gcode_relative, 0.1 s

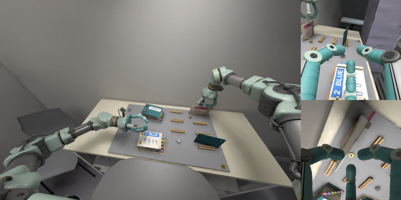R 667 -286 131, 6 0 -100, -100 0 -6, 25, tips 0 -21 132, 18 10 132, -18 10 132. L 413 85 169, 0 -100 0, -77 0 64, 24, tips 0 20 147, 17 -10 147, -18 -10 147. Base. Camera 110 13 629, 74 11 -67, 15 -99 0

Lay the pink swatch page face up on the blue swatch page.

T1 G91 G1 X0.4 Y0.0 Z-6.7 A-0.1 B0.5 C0.0 S25.1
T2 G91 G1 X0.0 Y0.0 Z0.0 A0.0 B0.0 C0.0 S24.6
